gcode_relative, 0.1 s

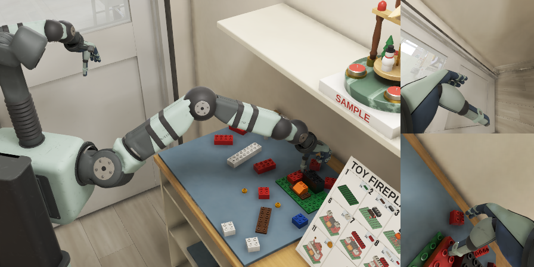R 385 -726 48, 0 -1 -100, 74 -67 0, 75, tips 11 -5 104, 20 82 105, 6 83 105, -9 34 55. L 515 62 234, 0 0 -100, -100 0 0, 81, tips 13 10 103, 18 -89 104, 3 -89 105, -11 -90 102. Base. Camera -806 -761 1063, 75 25 -61, 28 -96 -5

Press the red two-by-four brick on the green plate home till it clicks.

T1 G91 G1 X0.1 Y-0.1 Z1.4 A0.0 B0.0 C0.0 S73.8
